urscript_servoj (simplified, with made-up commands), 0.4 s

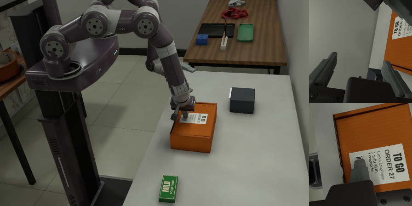R joints -14 66 17 83 -101 -27 30, 459 18 896, 2 47 -88, 100 -2 1, 0. L joints 14 41 85 61 -41 -88 -91, 464 141 995, 88 -45 -12, -14 0 -99, 94. Torso joints 876. Base. Camera 661 -1076 1666, -25 81 -53, 97 25 -8
right: servoj([-0.2525, 1.1577, 0.2924, 1.4429, -1.7622, -0.4766, 0.5260])
right: rq_move(255)
left: servoj([0.2498, 0.7195, 1.4856, 1.0611, -0.7188, -1.5426, -1.5871])
left: rq_move(0)
set_torso([0.876])
set_base([0.000, 0.000, 0.0000])

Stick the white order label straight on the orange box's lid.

right: servoj([-0.1516, 1.0000, 0.2796, 1.5953, -1.8746, -0.5054, 0.5434])
right: rq_move(146)
left: servoj([0.2502, 0.7176, 1.4878, 1.0630, -0.7193, -1.5448, -1.5890])
set_base([0.000, 0.000, -0.0003])
